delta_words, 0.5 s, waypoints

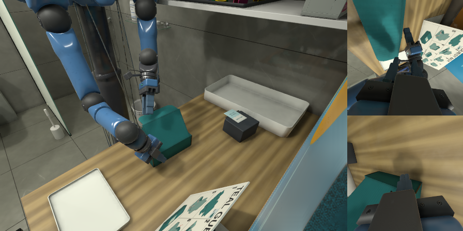R -50 602 475, 47 86 19, -57 46 -68, 0. L -106 434 578, -1 74 -67, 46 -59 -66, 36. Base. Camera 668, 0 62 79, 100 0 0

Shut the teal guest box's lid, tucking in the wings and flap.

R up 1 tipaway 0 open 5 L left 3 near 2 tipaway 0 B500500500
